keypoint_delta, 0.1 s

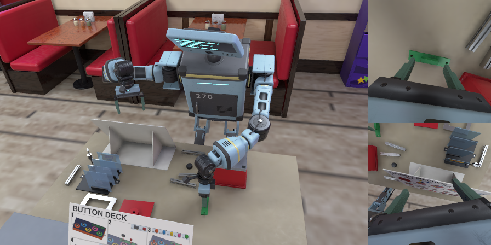R -296 728 1140, 3 98 -17, -98 0 -20, 110. L 50 1025 826, 0 100 0, 14 0 99, 72. Base. Camera 1074, -3 58 81, 100 5 0

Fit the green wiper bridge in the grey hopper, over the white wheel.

R500500500 L499504500500500499500500499 B500500500
